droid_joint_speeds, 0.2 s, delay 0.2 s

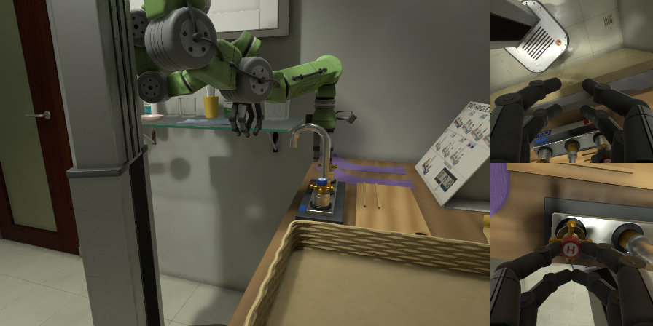R joints -37 4 49 47 136 125 -80, 465 85 115, 1 -1 -100, -30 -96 0, 19, tips 18 -18 146, 18 17 146, -18 6 142, -18 -6 142. L joints -10 -60 56 122 73 -163 -52, 244 171 191, 0 0 -100, 70 71 0, 24, tips 18 20 147, 18 -20 147, -18 -20 147, -18 20 147. Torso joints 840. Base. Camera 155 -793 345, 8 96 -26, 100 -9 -1

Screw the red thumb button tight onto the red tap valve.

[0.01, 0.33, -0.41, 0.10, -0.02, 0.06, 2.02, 0.97, 0.000, 0.000, 0.000, 0.000, 0.000, 0.000, 0.000, 0.000, 0.000, 0.000, 0.000, 0.000, 0.00, 0.00, 0.00, 0.00, 0.00, 0.00, 0.00, 0.81, 0.000, 0.000, 0.000, 0.000, 0.000, 0.000, 0.000, 0.000, 0.000, 0.000, 0.000, 0.000, 0.000, 0.000, 0.000, 0.00]
